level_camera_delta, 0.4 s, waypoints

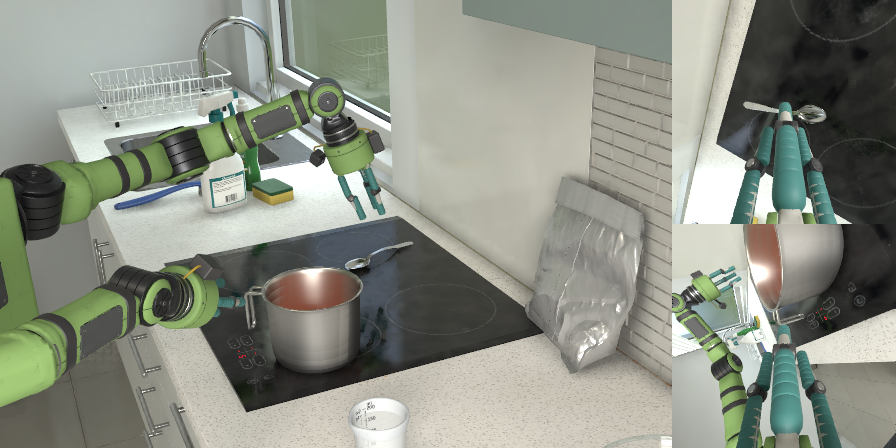R -198 569 1159, 30 46 84, 28 80 -54, 36. L 33 593 1563, 32 95 1, -26 10 -96, 32. Camera 710, -2 37 93, 100 6 0

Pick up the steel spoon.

R505566559519492487500 L504557523520491514500
